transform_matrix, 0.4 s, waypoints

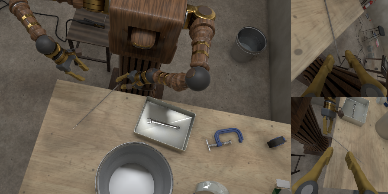R 335 -233 196, 4 61 -79, 100 -6 0, 36. L 258 -71 14, 0 -72 -69, -38 -64 67, 32. Camera 853 29 1253, -40 3 -92, -16 98 10
right matrix: 0.048 0.998 0.043 0.335 0.789 -0.065 0.611 -0.233 0.613 0.005 -0.790 0.196; gripper: 0.036
left matrix: 0.924 -0.382 -0.005 0.258 -0.269 -0.641 -0.719 -0.071 0.272 0.666 -0.695 0.014; gripper: 0.032

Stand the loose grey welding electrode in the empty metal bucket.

right matrix: 0.048 0.998 0.043 0.334 0.789 -0.064 0.611 -0.233 0.613 0.005 -0.790 0.196
left matrix: 0.922 -0.388 0.001 0.258 -0.267 -0.636 -0.724 -0.076 0.281 0.667 -0.690 0.005; gripper: 0.026
